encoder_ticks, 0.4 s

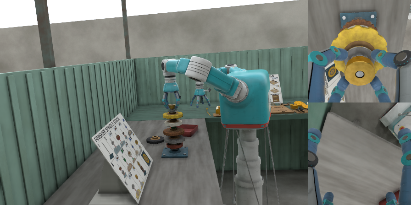R joints 70 85 -65 120 95 -84 -38, 394 -351 914, 1 0 -100, 1 100 0, 126, tips 0 -73 123, 73 0 123, 0 72 123, -72 0 123. L joints 116 97 -95 124 -64 91 -72, 343 356 1049, -1 0 -100, -50 -87 1, 48, tips 0 31 123, 31 0 123, 0 -31 123, -31 0 123. Torso joints 386. Base. Camera -199 1695 1324, 43 -89 -17, -90 -42 -7
2842,3016,1309,3416,3130,1096,1611,126,0,-73,123,73,0,123,0,72,123,-72,0,123,3368,3150,972,3458,1324,3079,1230,48,0,31,123,31,0,123,0,-31,123,-31,0,123,386,0,0,2048

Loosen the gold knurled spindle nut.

2841,3016,1309,3416,3130,1096,1611,126,0,-73,123,72,0,123,0,72,123,-72,0,123,3335,3152,1009,3459,1323,3083,607,49,0,31,123,31,0,123,0,-31,123,-31,0,123,387,0,0,2048
